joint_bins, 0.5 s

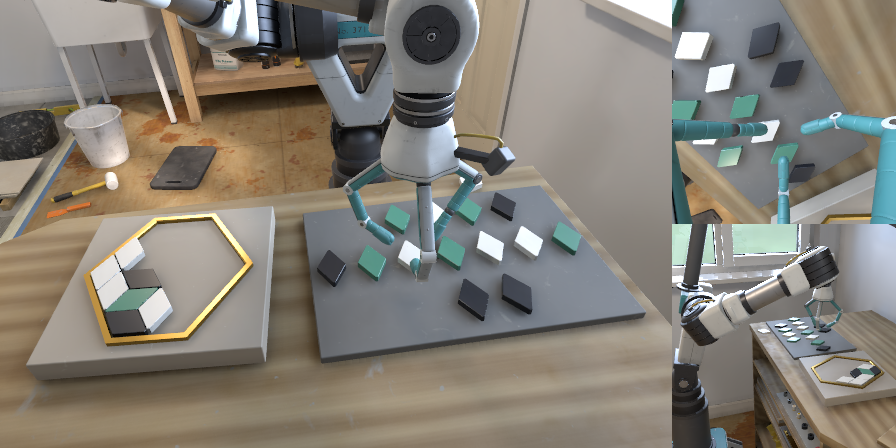R joints 135 21 -106 108 117 -78 142, 572 15 42, 0 0 -100, 47 -88 0, 49, tips 0 -31 168, 27 16 168, -27 15 168. Torso joints 173. Base. Camera 994 -83 458, -77 1 -63, 5 100 -5

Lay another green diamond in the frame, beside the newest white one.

122 73 137 94 132 131 154 71 128 128 128 128 128 128 128 128 128 128 128 128 128
